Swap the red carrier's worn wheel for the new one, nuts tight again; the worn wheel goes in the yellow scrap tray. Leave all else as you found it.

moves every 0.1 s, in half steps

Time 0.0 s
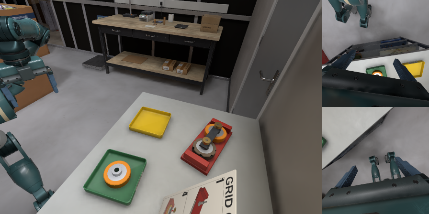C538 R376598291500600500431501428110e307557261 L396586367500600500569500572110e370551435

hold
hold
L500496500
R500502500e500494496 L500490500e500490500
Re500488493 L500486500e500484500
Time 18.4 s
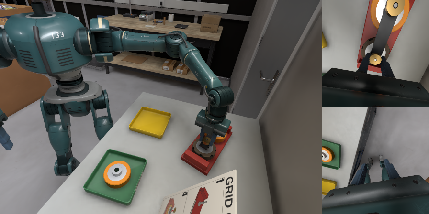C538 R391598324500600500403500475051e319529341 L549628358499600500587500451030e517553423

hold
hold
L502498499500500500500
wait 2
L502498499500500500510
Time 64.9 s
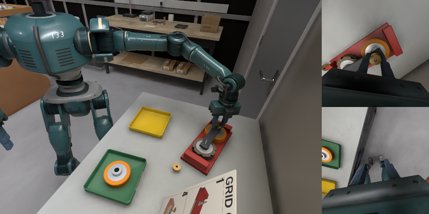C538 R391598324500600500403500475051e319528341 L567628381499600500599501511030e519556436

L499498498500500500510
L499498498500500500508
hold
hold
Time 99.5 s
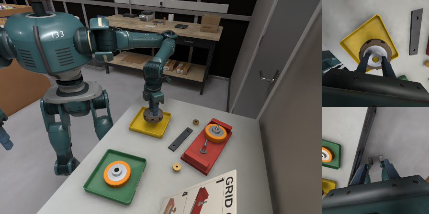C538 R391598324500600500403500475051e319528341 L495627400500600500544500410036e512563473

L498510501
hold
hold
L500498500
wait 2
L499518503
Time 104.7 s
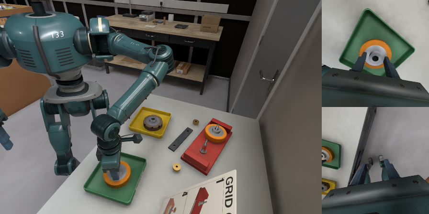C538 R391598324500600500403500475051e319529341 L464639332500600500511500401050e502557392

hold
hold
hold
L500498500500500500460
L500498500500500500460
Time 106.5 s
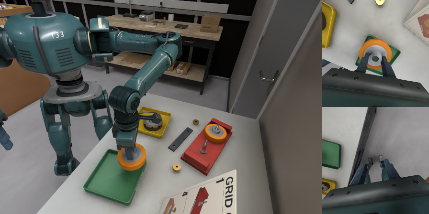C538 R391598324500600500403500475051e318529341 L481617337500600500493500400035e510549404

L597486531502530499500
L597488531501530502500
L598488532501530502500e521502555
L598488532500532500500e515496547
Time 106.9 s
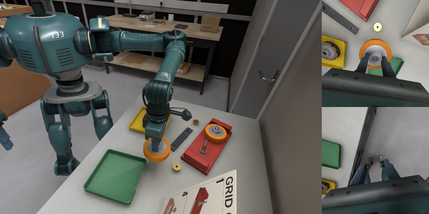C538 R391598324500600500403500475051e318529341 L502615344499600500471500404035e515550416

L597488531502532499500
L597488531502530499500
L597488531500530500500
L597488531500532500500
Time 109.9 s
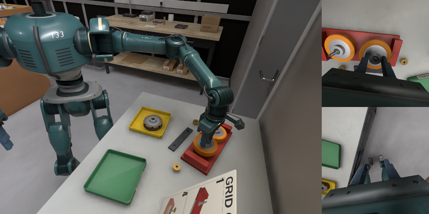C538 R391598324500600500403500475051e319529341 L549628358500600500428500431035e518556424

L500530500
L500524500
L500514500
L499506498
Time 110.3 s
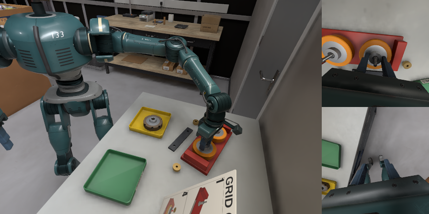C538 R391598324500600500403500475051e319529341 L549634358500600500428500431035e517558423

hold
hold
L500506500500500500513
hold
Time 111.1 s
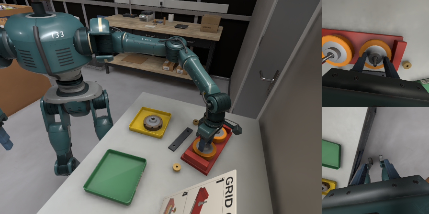C538 R391598324500600500403500475051e319529341 L549633358500600500428500431048e517558423

L500454500
L498446501
L491444508501516502500
L479448523503542501500
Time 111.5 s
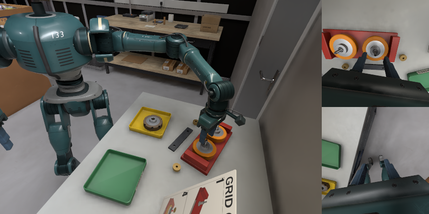C538 R391598324500600500403500475051e319529341 L548622359500600500422500438048e518555426

L466460533500568500500
L457482541500586500500
L453498546501594502500
L452504547501596502500
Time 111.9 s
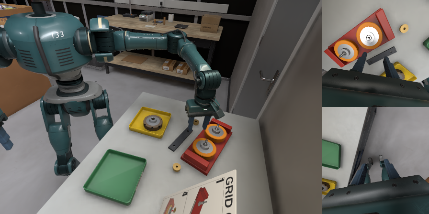C538 R391598324500600500403500475051e319529341 L539618368500600500400500496048e519555439

L453514546501594502500
L453532546503590501500
L462550538501576502500
L474566526501554502500
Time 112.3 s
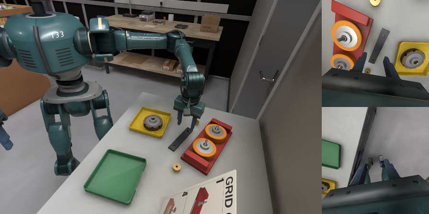C538 R391598324500600500403500475051e319529341 L530626377501600500416501554048e519557450

L485568514501532502500
L493562507501516502500
L497544502
L500520500
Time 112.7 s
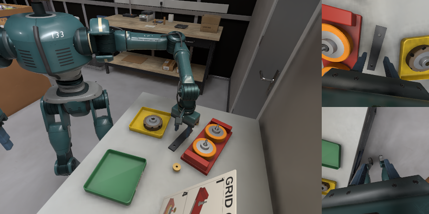C538 R391598324500600500403500475051e319529341 L528637379500600500422500563048e519559449

L500504500
L500500500
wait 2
L500514500
L500526500
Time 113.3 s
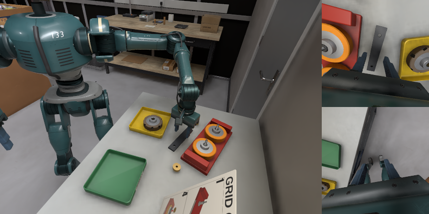C538 R391598324500600500403500475051e319529341 L528637379500600500422500563048e519559449

L500534500
L502534499
L502532499e503498489
L501526502e504496491
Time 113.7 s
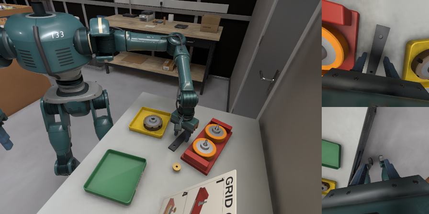C538 R391598324500600500403500475051e319529341 L528646379500600500422500563048e519559446

L500514500
hold
hold
hold
L500502500500500500460
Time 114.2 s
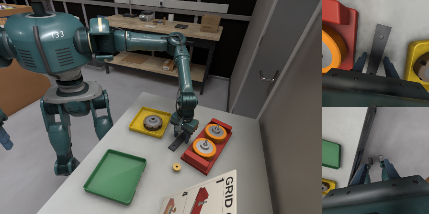C538 R391598324500600500403500475051e319529341 L528647379500600500422500563048e519559445

L500502500500500500460
L500500500500500500460
L500500500500500500462
hold
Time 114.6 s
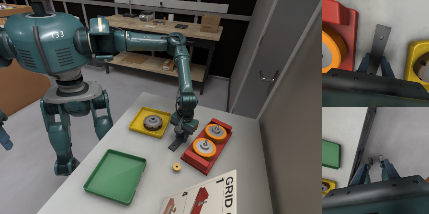C538 R391598324500600500403500475051e319529341 L528647379500600500422500563032e519559445

hold
L500490500
L500472500
L500454500
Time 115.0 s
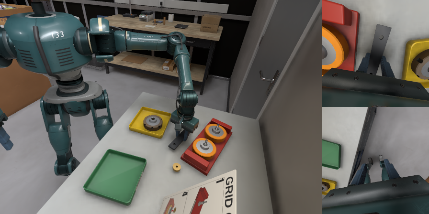C538 R391598324500600500403500475051e319529341 L528643379500600500422500563031e519559446

L500444500
L500440500
L500438500
L511432495
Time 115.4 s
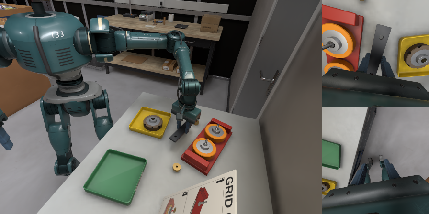C538 R391598324500600500403500475051e319529341 L528630379500600500422500563031e519558451

L530422491
L553430483
L577452475
L592476470
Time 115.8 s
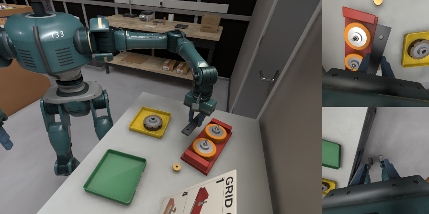C538 R391598324500600500403500475051e319529341 L542618374500600500422500563031e519556447

L601492469e500484432
L586508474
L558522483499498498500
L530528491
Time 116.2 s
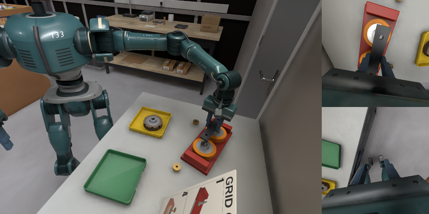C538 R391598324500600500403500475051e319529341 L556620370499600500422499562031e519555434

L512518497
hold
hold
L500500500
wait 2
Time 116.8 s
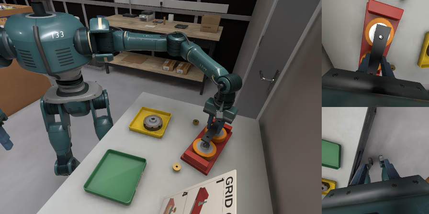C538 R391598324500600500403500475051e319529341 L558622369500600500422500562031e519555432

hold
L500506500
L501512502
L501514502
L500514500
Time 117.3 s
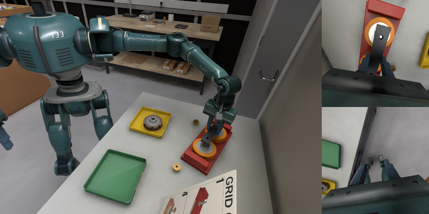C538 R391598324500600500403500475051e319529341 L558624370500600500422500562031e519556432

L500516500
L500518500
L500520500
L500522500
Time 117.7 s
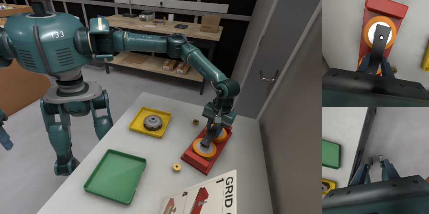C538 R391598324500600500403500475051e319529341 L558628370500600500422500562031e519557431

L500520500
L500514500
L501506497
hold
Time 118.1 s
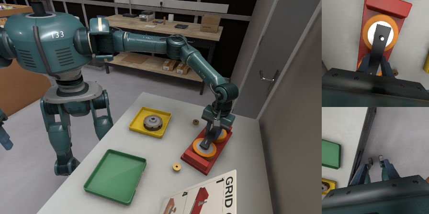C538 R391598324500600500403500475051e319529341 L558631370500600500421500562031e519558431

L500502500
hold
L500502500500502500513
hold
L500502500500500500500
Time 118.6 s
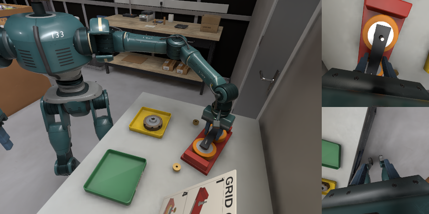C538 R391598324500600500403500475051e319529341 L558631369500600500422500562039e519558430

hold
L500496500
L500482500
L500464500500498500500
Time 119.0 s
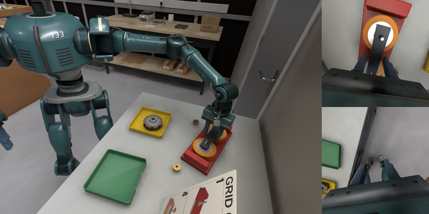C538 R391598324500600500403500475051e319529341 L558630369500600500422500562044e519557431

L493446497500492500500
L485440491500482500500
L464454473500452500500
L444476457500424500500
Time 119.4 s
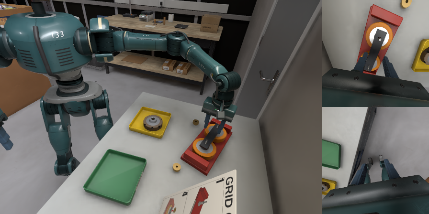C538 R391598324500600500403500475051e319529341 L554619367500600500412500547044e519555432

L435492449500410500500e497488476
L432498448499406498500
L431500447499406498500
L432502448500406500500
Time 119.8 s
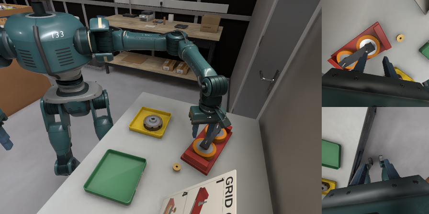C538 R391598324500600500403500475051e319529341 L540618356501600500402501482044e518553427

L432504448500406500500
L433510450499408498500
L440526453497416499500e489496460
L447546458498426501500
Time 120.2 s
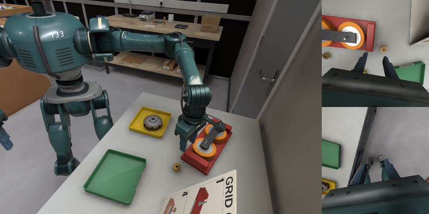C538 R391598324500600500403500475051e319529341 L526621345500600500434500425044e516552418

L462560470500446500500
L474568481500466500500
L487562491497482499500
L495550496497492499500
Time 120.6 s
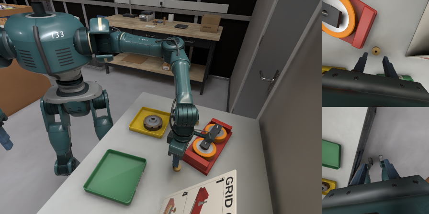C538 R391598324500600500403500475051e319529341 L519634341500600500458500409044e514556412

L499530498500496500500
hold
L500502500
hold
hold
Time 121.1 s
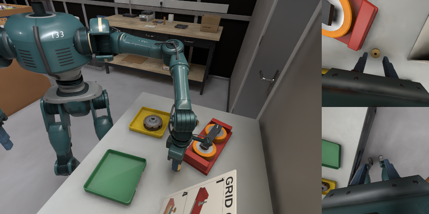C538 R391598324500600500403500475051e319529341 L519638340500600500460500408044e513558411

L502520499500506500500
L502538499500512500500
L500544500500510500500
L499536498
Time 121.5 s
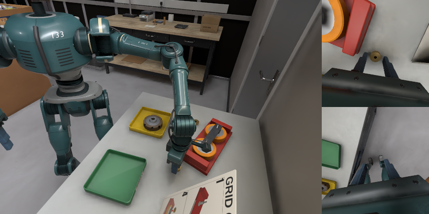C538 R391598324500600500403500475051e319529341 L519644340500600500455500411044e513560409

L500522500
hold
L500500500
hold
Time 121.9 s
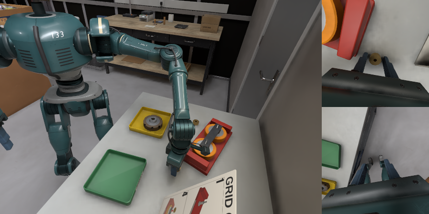C538 R391598324500600500403500475051e319529341 L519647340500600500455500411044e512562408

L500500500500500500460
L500500500500500500460
L500500500500500500461
hold
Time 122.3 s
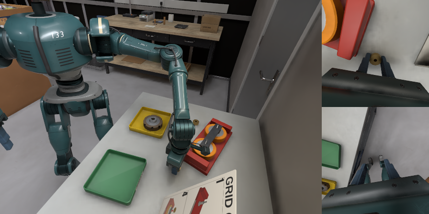C538 R391598324500600500403500475051e319529341 L519647340500600500455500411031e512562408

L500496500
L500480500
L500462500
L500448500
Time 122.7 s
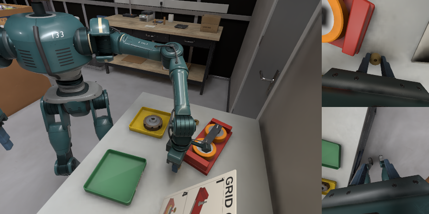C538 R391598324500600500403500475051e319529341 L519642340500600500455500411030e513560410

L500440500
L501432502500498500500
L505424504500488500500
L519418512500464500500e507468522
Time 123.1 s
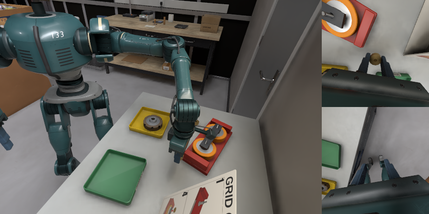C538 R391598324500600500403500475051e319529341 L520626341500600500461500408030e514555413

L534422521500440500500e507468526
L544446529500420500500e508480531
L551476532500408500500e507494526
L554492532500404500500e507500522
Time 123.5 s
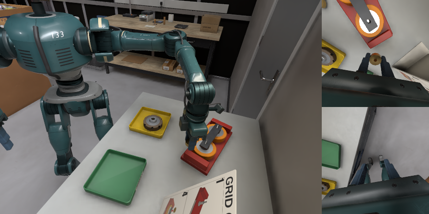C538 R391598324500600500403500475051e319529341 L530617347500600500520500402030e516551419

L555498534500402500500e506498520
L554500532499402498500e506504520
L554500532499404498500e505502518
L554500532500404500500
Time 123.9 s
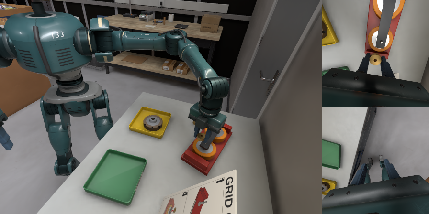C538 R391598324500600500403500475051e319529341 L540617353500600500574500433030e517551423

L551502532500408500500
L537516524499430498500
L523528514499458498500
L511524507500480500500
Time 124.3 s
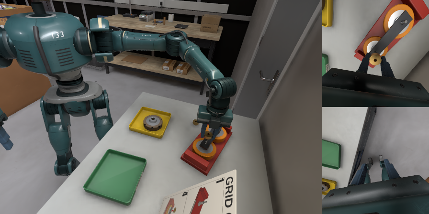C538 R391598324500600500403500475051e318529341 L549621358500600500598500481030e518552425

hold
hold
hold
L500500500500500500500
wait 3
L500506500500494500500
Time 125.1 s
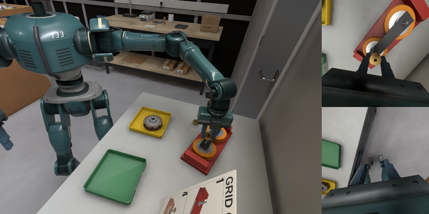C538 R391598324500600500403500475051e319529341 L549621358500600500598500482030e518553425

L498512501500490500500
L498514501500492500500
L500514500
L500514500
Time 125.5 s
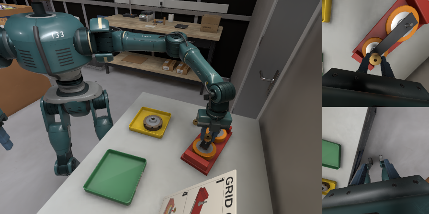C538 R391598324500600500403500475051e319529341 L549624358500600500599500487030e518554425

L500514500
L500516500
L500514500
L500508500
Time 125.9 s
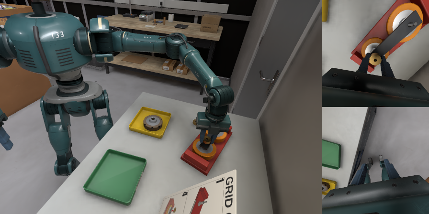C538 R391598324500600500403500475051e318529341 L549627358500600500599500487031e518555424

hold
hold
L501504502502544499500
L500504500502590499500
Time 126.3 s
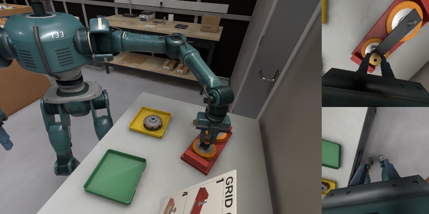C538 R391598324500600500403500475051e319529341 L549627358500600500597500476030e518555424

L500504500500608500500
L500504500500610500500
L500502500502610499500
L500502500503610501500e498496497
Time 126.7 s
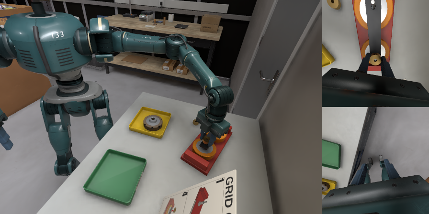C538 R391598324500600500403500475051e319529341 L549627358500600500550500414030e518556425

L500502500501610502500
L500502500501610502500
L500502500503610501500
L500502500503610501500
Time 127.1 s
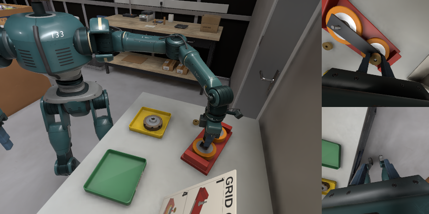C538 R391598324500600500403500475051e319529341 L549627358500600499472499404030e518556425

L500502500503608501500
L500502500503608501500
L500502500503610501500e497498495
L500502500503610501500
